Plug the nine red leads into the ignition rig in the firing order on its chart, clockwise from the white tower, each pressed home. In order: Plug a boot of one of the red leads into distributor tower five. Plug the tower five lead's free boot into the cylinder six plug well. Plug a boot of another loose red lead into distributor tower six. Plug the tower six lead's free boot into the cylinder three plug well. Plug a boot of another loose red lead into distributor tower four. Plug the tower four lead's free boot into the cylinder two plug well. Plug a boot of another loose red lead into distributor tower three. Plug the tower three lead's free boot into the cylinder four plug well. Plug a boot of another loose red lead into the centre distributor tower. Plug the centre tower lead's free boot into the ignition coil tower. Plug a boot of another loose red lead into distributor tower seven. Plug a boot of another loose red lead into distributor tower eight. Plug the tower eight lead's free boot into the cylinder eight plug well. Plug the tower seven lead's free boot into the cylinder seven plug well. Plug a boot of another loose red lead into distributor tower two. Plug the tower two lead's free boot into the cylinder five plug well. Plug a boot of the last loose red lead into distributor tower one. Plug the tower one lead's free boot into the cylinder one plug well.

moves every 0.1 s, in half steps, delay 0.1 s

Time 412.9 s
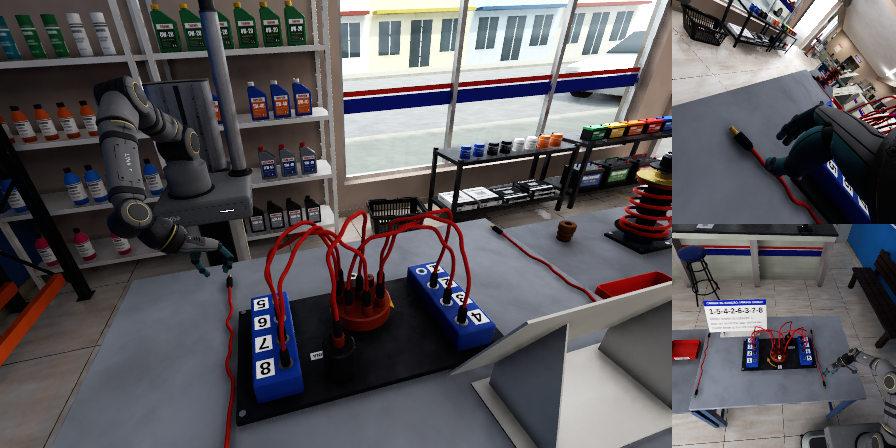C529 R425617404505600508593492535028t513519604i517559605m504560605e377523446

R520526498
hold
hold
R500500500500500500500
hold
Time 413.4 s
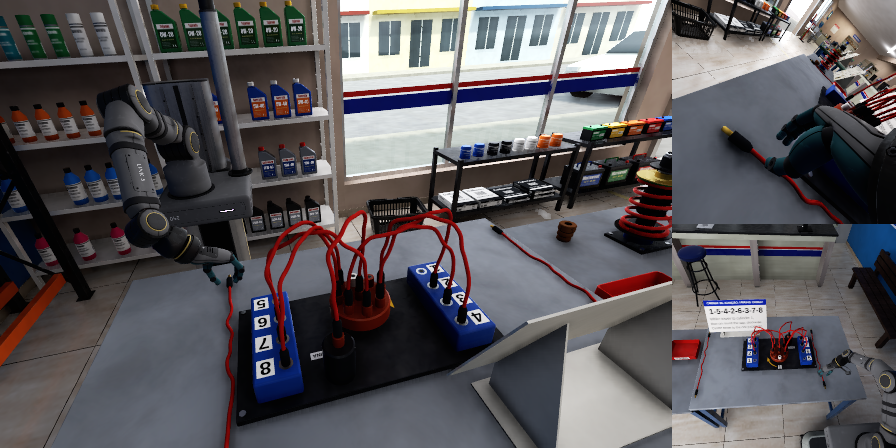C529 R429622403501599511596496527028t513519604i517559605m504560605e379527443

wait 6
R492510519
R486522537e503488508
R483534548500498500500e501490508
R485540547e498498502
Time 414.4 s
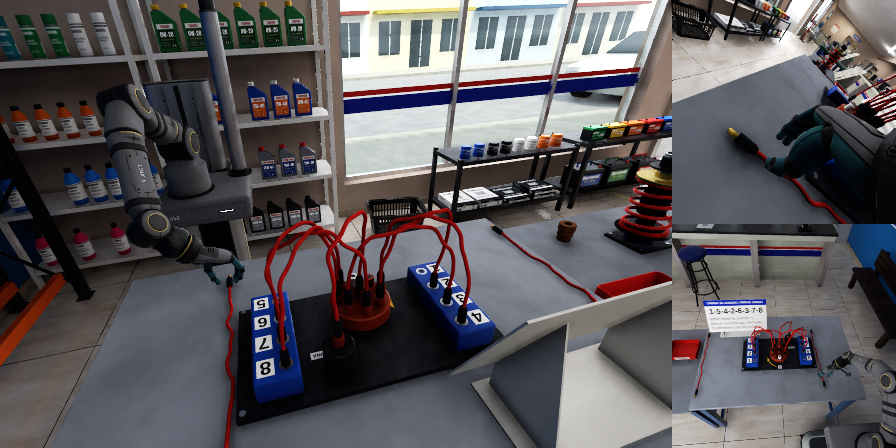C529 R427624406501599511596496527028t513519604i517559605m504560605e379526444

R488542535e494506495
R491536523
R495522511
R498508504
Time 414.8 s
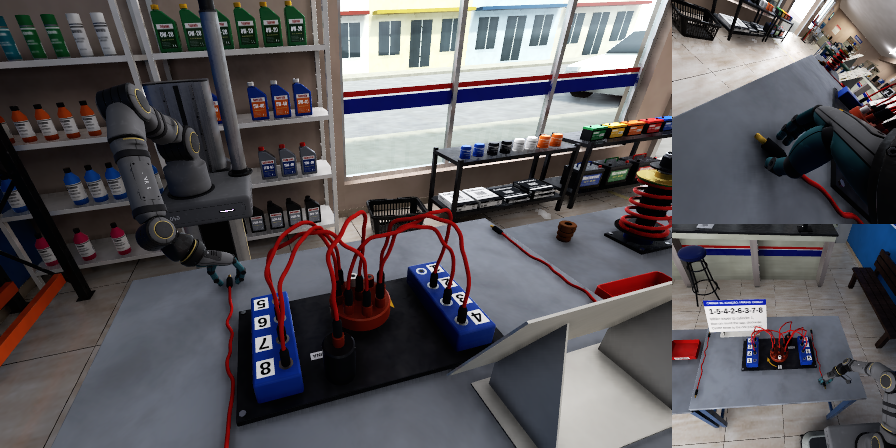C529 R425632413501599511596496528028t513519604i517559605m504560605e378527443

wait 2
R500502500
R500500500t501501500i500498500m499498500
Rt501503500i500496500m499496500
Ri500496500
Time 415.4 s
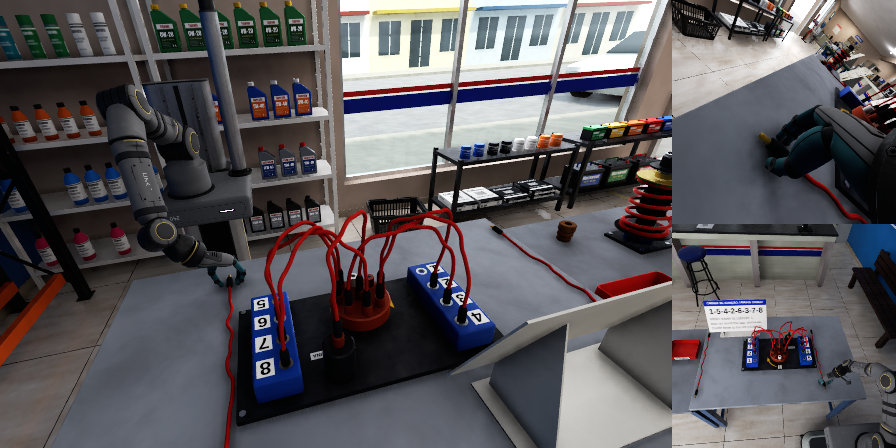C529 R425632414501599511596496528027t512519604i517559605m504559605e378527443

Rt501504500i500496500m500496500
Ri500496500m500496500
Rt500503500i500496500m500496500
Rt500503500i500496500m500496500
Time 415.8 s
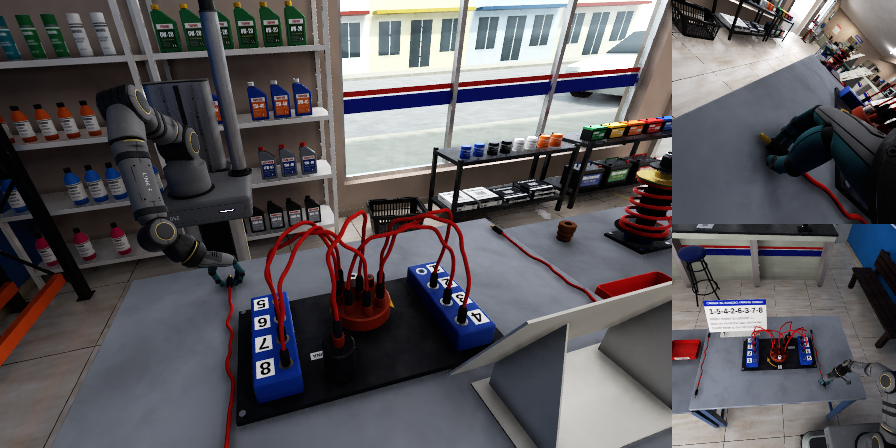C529 R425632414501599511596496528019t513522604i517553605m503554605e378527443

Rt500504500i500496500m500496500
Ri500496500m500496500
Rt501500500i500499500m500501500
Rt501509498i500495498m500499499
